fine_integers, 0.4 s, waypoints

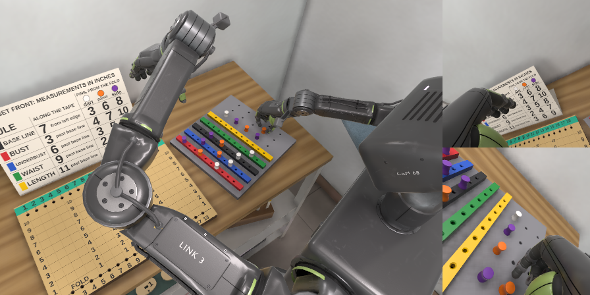R 461 -363 44, 0 0 -100, 100 -1 0, 14, tips 15 27 124, 15 67 125, 6 43 74, -10 40 66, -21 39 59. L 555 3 430, 0 0 -100, -100 0 0, 96, tips 15 12 123, 21 -106 124, 4 -106 125, -13 -107 122, -28 -104 102. Base. Camera 98 374 988, 35 -48 -81, -74 -67 7
46117,-36347,4361,22315,22069,-36,1354,1504,2670,12407,1521,6705,12520,640,4343,7396,-975,4013,6580,-2144,3944,5925,55533,265,42988,22215,-22213,-45,9600,1504,1196,12309,2112,-10564,12424,395,-10618,12530,-1257,-10691,12154,-2816,-10437,10222,0,0,0

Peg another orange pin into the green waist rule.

46098,-36339,3249,22307,22033,-34,1337,1493,2689,12404,1534,6734,12508,665,4348,7368,-1029,4004,6534,-2084,3949,5869,55537,274,42988,22216,-22215,-59,9600,1503,1196,12310,2112,-10564,12424,395,-10618,12530,-1257,-10692,12154,-2816,-10437,10222,4,-2,-2
